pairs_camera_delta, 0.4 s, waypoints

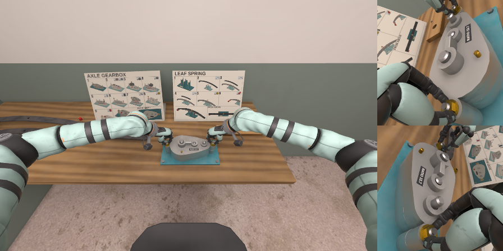R 116 80 618, 2 69 72, -92 -27 29, 5, tips 12 27 104, 14 51 104, 6 37 55. L -103 82 616, -1 69 72, -80 43 -42, 4, tips 11 -28 104, 14 -51 105, 6 -37 54. Base. Head 0 41. Camera 589, 0 -69 -73

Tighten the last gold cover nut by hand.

R: position x=+0 y=+1 z=+0 rotation rx=+0.5 ry=+34.8 rz=+37.8 grip=-5 thumb thumb_x=+4 thumb_y=+20 thumb_z=-7 index index_x=+3 index_y=-16 index_z=-7 middle middle_x=+0 middle_y=+0 middle_z=-2 | L: position x=+1 y=+0 z=+0 rotation rx=+0.1 ry=+27.6 rz=+28.2 grip=-4 thumb thumb_x=+6 thumb_y=-18 thumb_z=-8 index index_x=+3 index_y=+21 index_z=-9 middle middle_x=+0 middle_y=-1 middle_z=-1 | base forward=+0 left=+0 turn_left=+0.0
